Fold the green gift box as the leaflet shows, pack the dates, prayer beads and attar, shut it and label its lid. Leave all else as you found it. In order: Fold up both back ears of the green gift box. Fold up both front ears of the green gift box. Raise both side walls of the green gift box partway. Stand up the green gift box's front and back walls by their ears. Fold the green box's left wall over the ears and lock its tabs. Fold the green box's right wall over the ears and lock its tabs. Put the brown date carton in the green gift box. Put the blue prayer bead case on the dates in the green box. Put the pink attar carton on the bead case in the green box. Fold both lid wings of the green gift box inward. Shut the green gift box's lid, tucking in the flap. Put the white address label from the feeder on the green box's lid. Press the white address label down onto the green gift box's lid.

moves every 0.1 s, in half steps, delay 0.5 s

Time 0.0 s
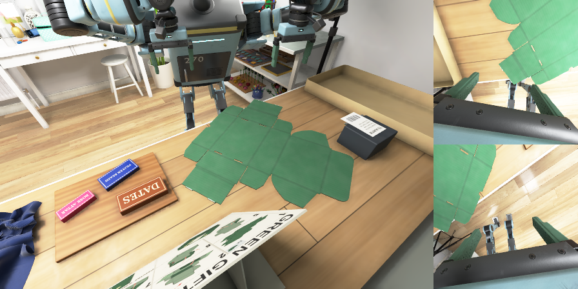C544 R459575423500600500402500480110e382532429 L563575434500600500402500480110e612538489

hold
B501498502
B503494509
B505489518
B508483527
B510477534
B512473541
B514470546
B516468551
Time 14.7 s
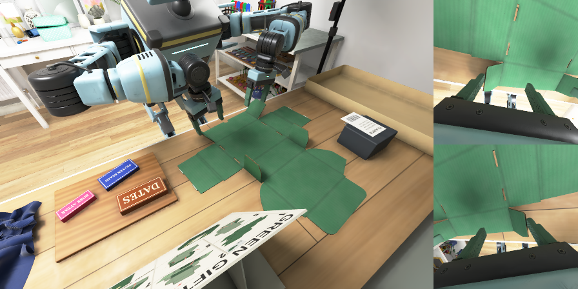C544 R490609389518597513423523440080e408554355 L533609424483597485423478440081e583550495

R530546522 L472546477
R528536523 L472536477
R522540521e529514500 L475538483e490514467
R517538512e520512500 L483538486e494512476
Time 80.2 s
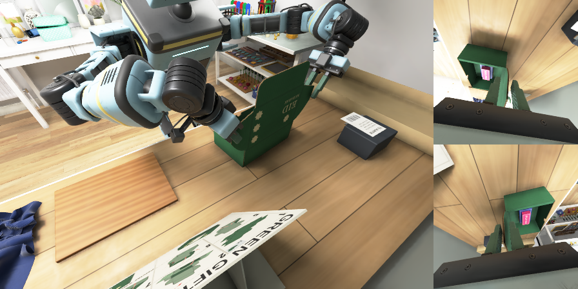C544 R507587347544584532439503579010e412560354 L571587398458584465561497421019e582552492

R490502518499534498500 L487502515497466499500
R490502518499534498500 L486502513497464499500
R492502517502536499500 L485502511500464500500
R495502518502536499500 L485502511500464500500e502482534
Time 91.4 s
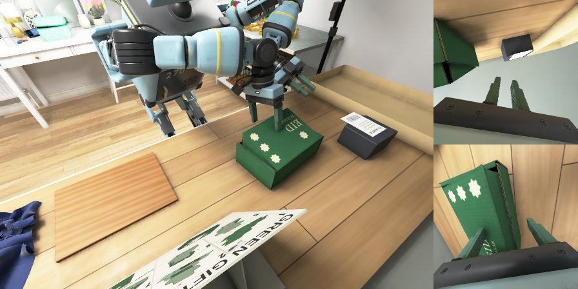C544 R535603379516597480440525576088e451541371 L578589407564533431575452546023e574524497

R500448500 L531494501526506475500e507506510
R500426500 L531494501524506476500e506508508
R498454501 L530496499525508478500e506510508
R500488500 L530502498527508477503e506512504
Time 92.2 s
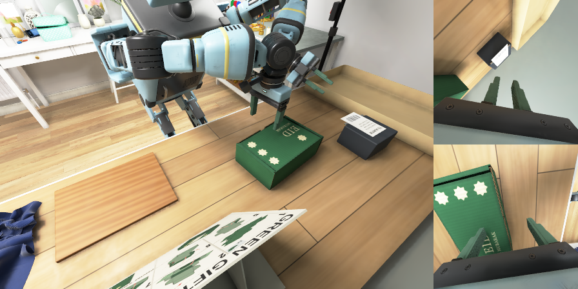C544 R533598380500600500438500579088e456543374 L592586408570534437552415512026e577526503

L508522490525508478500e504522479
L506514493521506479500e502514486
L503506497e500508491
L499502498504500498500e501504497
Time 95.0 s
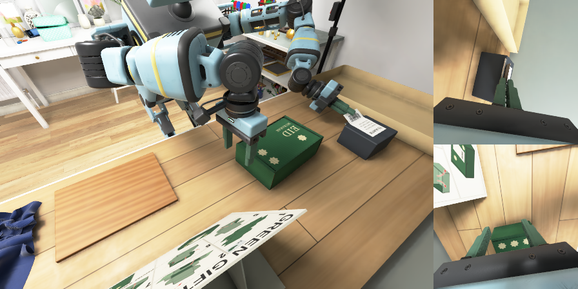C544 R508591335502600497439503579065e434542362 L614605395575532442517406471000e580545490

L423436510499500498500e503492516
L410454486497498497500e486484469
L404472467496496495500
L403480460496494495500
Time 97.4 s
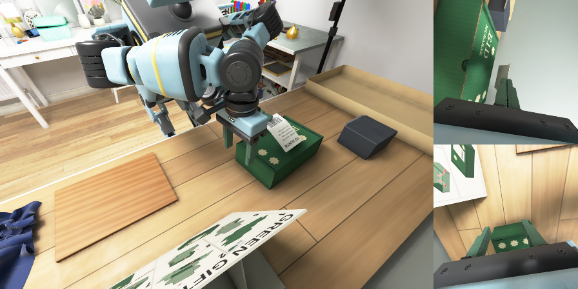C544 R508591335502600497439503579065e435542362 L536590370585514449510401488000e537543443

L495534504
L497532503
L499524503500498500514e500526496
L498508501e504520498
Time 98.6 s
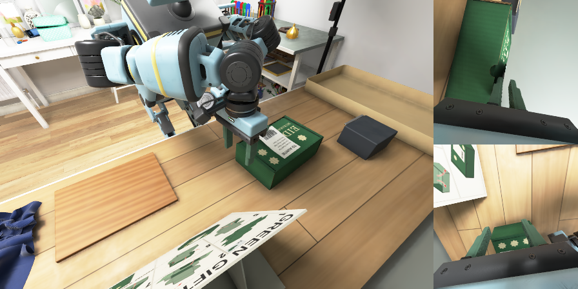C544 R508591335502600497439503579065e435542362 L535602371585515450510401488014e537552441

R556508547 L475492542503500501500
R556514547 L510480552512500508500e518442520
R557520544 L549468559523500516503e543404547
R553530540 L573464559527500521500e566406569
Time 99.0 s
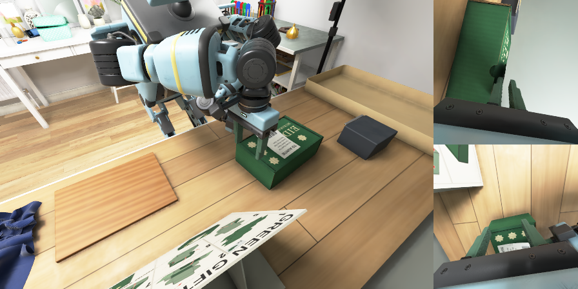C544 R517592342502600497439503579065e442543365 L534601372585515450510401488014e537552441

R547540536 L579468554528500523510
R537540529 L584474546528498523500
R527536521 L587476542528498523511
R513534509 L586476540528500523500
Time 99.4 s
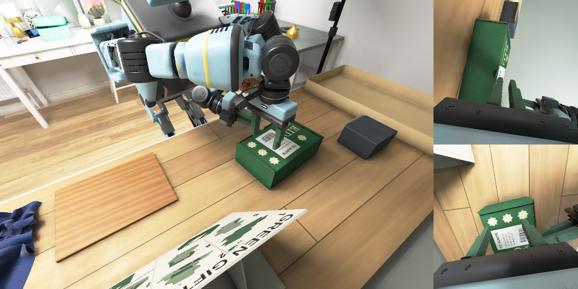C544 R530594352502600497439503579065e454545372 L531599381584519450512402484014e538546443

R503532503 L584476541528500523511e570498591
R500520500 L586476540528500523500e562506588
R500512500503500501479 L585478538527500521510e546504578
R500502500 L574480533527500521500e528500558
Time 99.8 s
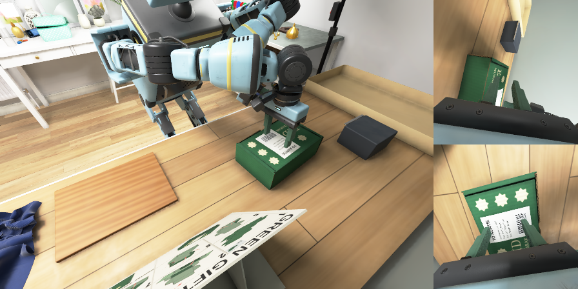C544 R540602360502600497439504579065e464550379 L548592393580542456527411465027e555531460

R499492503503498501460 L557486525527500521500e515496537
R499488503500498500475 L530490513517500512500e506496517
R500488500500500500467
R500496500
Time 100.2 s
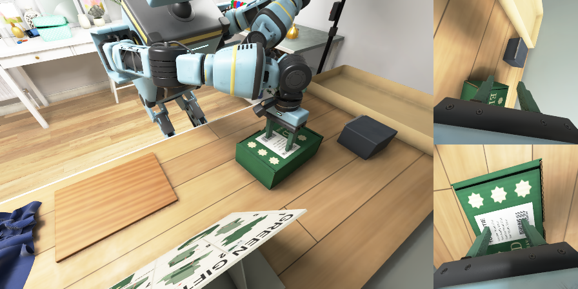C544 R542606361503600496439505579065e465552380 L567587402571563467542426447050e570529480

R500504500
R500516500
R499524498
R500516500
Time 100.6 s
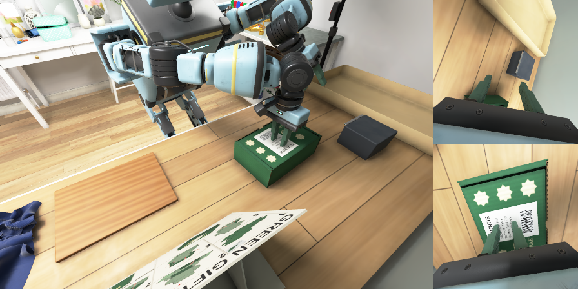C544 R542605362502600497438504579022e465551380 L580584408561577479551442436060e574528489

R499508498
R497474499
R494436496500500500512
R479416483
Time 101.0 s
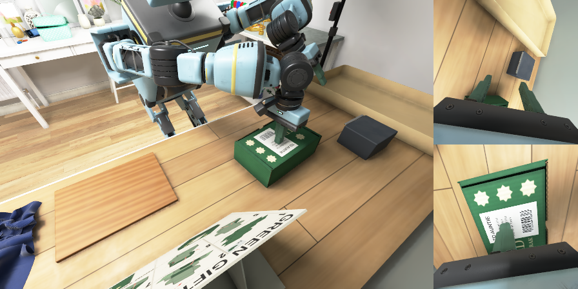C544 R542606362502600497438504579000e466552381 L579584408561576480551443436060e574528489

R460424470500500500523
R443444456
R432460447500500500515
R429466444
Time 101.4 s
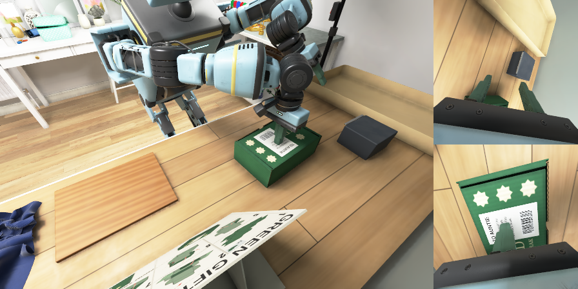C544 R542602361502600497438504579000e465549381 L580584408561576480550443436060e574528489

R430466446500500500515e439476466
R430468446e441476472
R432470447500500500515
R442474454
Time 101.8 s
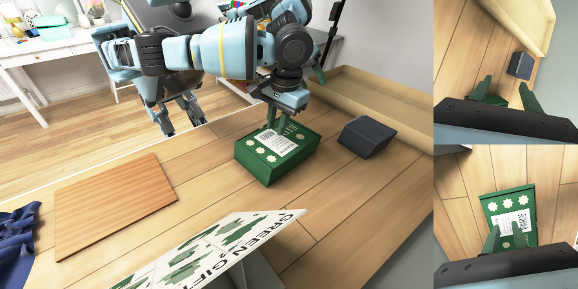C544 R532588354502600497439504579033e454542373 L579584408561576480550442436060e574528489

R455480463
R476490480
hold
hold
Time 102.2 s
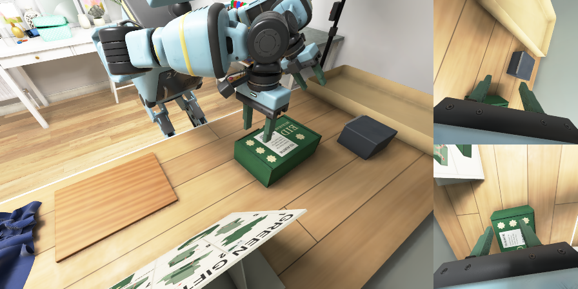C544 R518581343502600497439504579055e444538368 L579584408561576480550442436060e574528489

hold
R500500500
hold
hold
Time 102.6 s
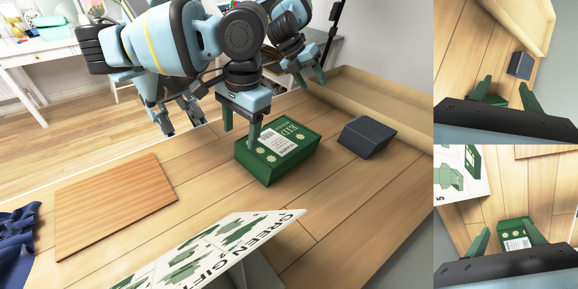C544 R508577335502600497439504579069e436536365 L579584408561576480550442436060e574528489

hold
hold
hold
hold
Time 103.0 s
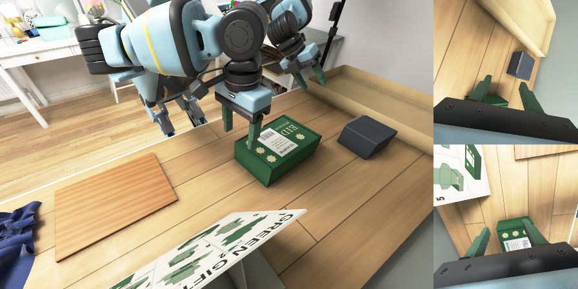C544 R508577335502600497439504579069e436536365 L579584408561576480550442436060e574528489

hold
hold
hold
hold
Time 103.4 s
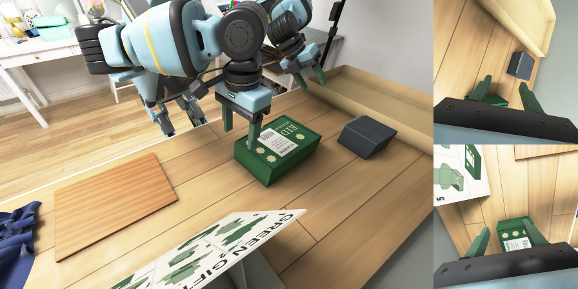C544 R508577335502600497439504579069e436536365 L579584408561576480550442436060e574528489

hold
hold
hold
hold
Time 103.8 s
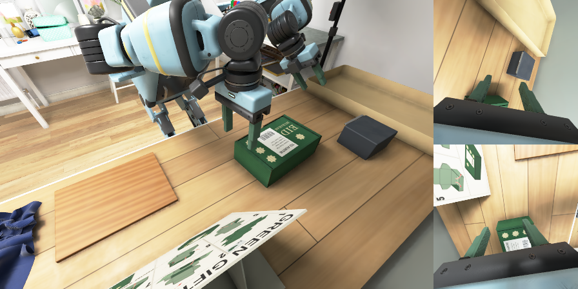C544 R508577335502600497439504579069e436536365 L579584408561576480550442436060e574528489

done
